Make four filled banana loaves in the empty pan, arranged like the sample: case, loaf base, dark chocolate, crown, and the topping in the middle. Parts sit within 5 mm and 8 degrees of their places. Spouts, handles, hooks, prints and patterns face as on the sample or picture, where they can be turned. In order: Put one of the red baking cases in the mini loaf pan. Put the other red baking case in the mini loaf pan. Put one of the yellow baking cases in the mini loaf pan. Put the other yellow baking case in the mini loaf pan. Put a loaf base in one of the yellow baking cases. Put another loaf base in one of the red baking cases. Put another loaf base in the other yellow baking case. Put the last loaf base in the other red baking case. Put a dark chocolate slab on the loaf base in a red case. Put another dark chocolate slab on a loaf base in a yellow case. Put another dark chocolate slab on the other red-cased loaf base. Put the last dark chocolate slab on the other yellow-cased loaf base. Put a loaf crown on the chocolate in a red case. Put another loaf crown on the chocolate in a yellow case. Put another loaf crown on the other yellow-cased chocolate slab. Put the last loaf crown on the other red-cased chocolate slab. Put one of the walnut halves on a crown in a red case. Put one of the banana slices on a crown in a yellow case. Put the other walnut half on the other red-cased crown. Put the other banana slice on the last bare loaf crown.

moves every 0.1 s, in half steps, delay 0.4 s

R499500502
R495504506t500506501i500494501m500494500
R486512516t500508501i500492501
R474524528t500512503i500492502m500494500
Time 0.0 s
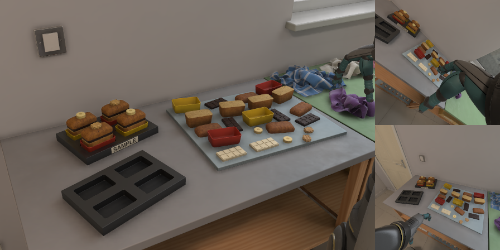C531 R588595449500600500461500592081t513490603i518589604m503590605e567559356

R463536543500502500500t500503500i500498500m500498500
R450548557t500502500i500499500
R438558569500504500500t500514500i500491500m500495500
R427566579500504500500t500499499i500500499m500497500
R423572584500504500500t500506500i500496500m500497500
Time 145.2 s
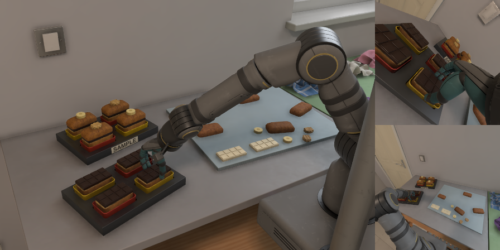C531 R476661461500600501430499571050t513508604i518570606m504571606e560570431

R532418545
R550422571
R568438595
R578456610
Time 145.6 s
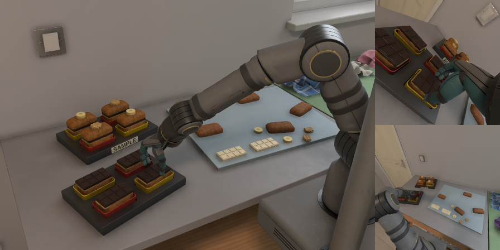C531 R476657462500600501430499571053t513507604i518572606m504572606e562569432

R586476617
R587488620
R590494621
R590496621
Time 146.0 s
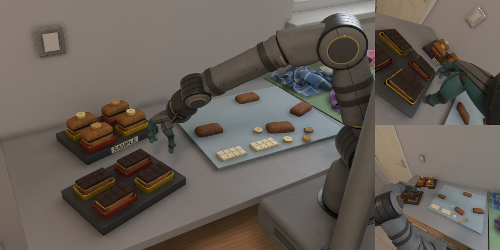C531 R482645471500600501430499571058t513504604i518574606m504575605e572564436

R594498619
R595500617
R599500615
R600500613
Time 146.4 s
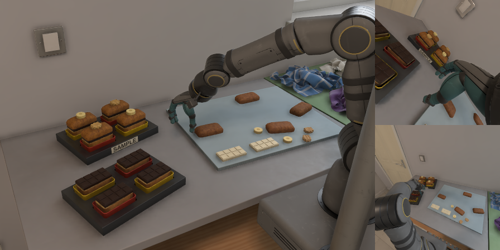C531 R498641493500600501430499571058t513504604i518574606m504575605e581561441

R603500610500498500500
R606500605
R610500603
R612498599
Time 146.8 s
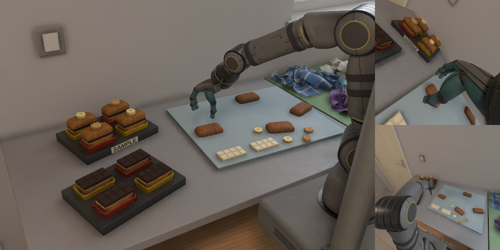C531 R513641511500600501430499572058t513504604i518574606m504575605e584561445

R615500594
R617500590
R622500584
R627500580e508516548
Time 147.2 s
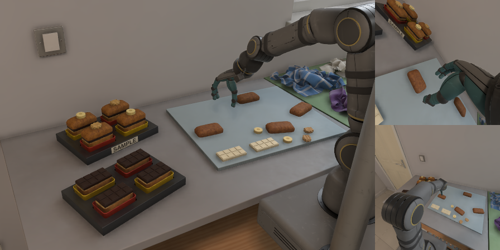C531 R528641527499600500430499571058t513504604i518574606m504575605e585562449

R631498573498498499500
R631500569
R633502565
R634506564
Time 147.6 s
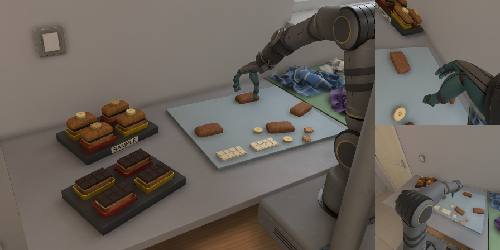C531 R550641543499600500429499571058t513504604i518574606m504575605e587564458

R633514561
R630528559
R618552552
R601572545
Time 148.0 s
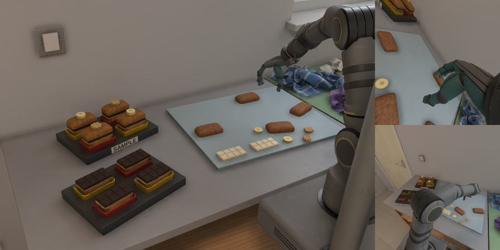C531 R569642553500600499429500570058t513504604i518574606m504575605e589567464

R574584532
R547584522
R524572511
R510556506
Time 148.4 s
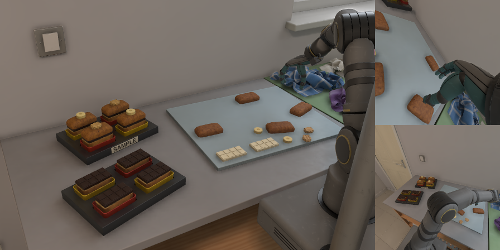C531 R592647564500600499429500570058t513504604i518574606m504575605e596576478

R503532502
hold
hold
R500502500
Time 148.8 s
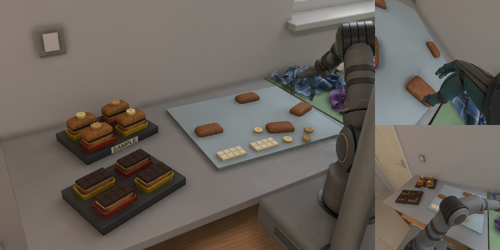C531 R600660567500600499429500570058t513504604i518574606m504575605e599582484

hold
hold
hold
hold
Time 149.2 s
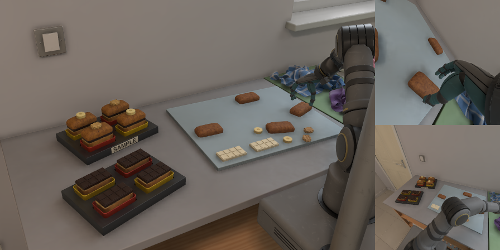C531 R600663568500600500429500570058t513504604i518574606m504575605e599582484

R498500499
hold
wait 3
R498514499
R498528499
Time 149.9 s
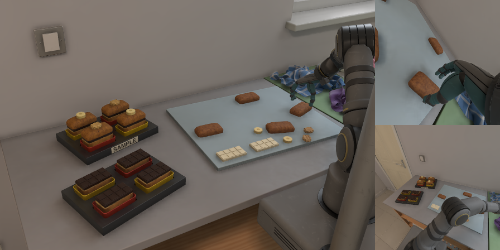C531 R600663567500600500429500570058t513504604i518574606m504575605e599582484

R498538499
R500538500t500504500i500498500m500497500
R502528501t500506500i500496500m500495500
R500518500
Rt500505500i500496500m500495500
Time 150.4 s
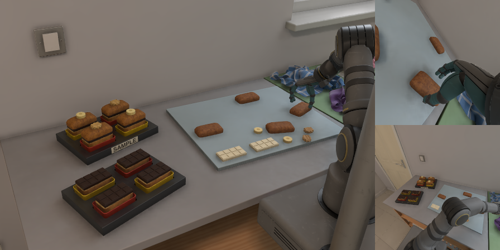C531 R600666567500600500429500570058t513504604i518574606m504575605e600583485

R500502500t500505500i500496500m500495500
Ri500495500m500495500
Rt500499500i500495500m500499500
Rt500501500i500499500
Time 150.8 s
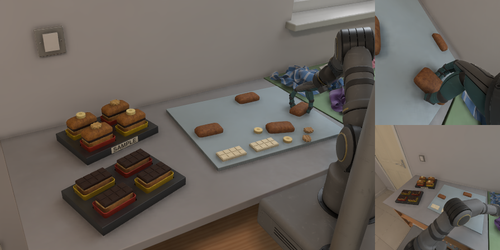C531 R600670567500600500429500570049t513509604i518571606m504570606e600585486

Rt500505500i500499500m500499500
hold
Rt500506500i500498500m500498500
R500492500i500497499m500497499
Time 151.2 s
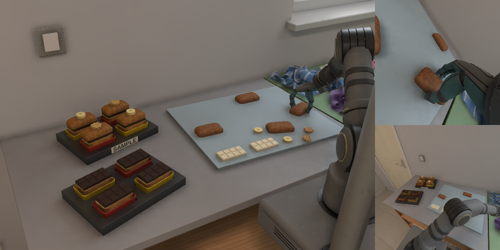C531 R600670567500600500429500570045t513510604i518567606m504568606e600585486

R498478499
R493456496i500496499m500497499e485480485
R483434490t500505499i500497500
R463422477
R436418459
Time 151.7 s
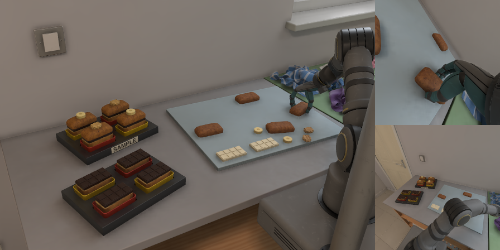C531 R600670567500600500429500570043t513512605i518567605m504567605e600585486

R413430442
R394448431
R382468425
R377484420
